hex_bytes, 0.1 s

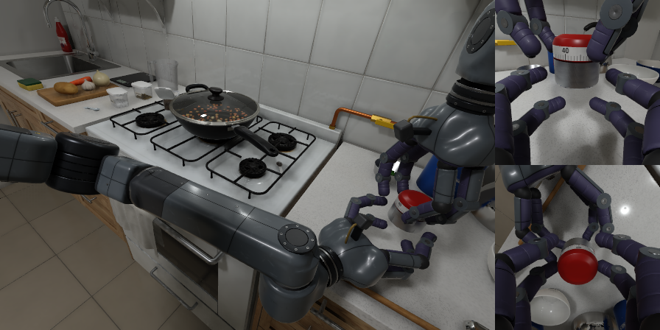R 312 277 306, -1 100 0, -13 0 99, 48, tips 22 -33 176, 22 33 176, -22 37 177, -22 -37 177. L 320 343 301, 89 0 46, 46 0 -89, 78, tips 22 46 176, 22 -50 176, -22 -26 173, -22 27 173. Camera 1352, 4 58 81, 100 -8 0

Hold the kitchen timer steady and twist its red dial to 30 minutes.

7C682A8607F07F07D1AF88008008008008008008008008008008008008028017448008008005998007DC8058008257F8800800800800816803
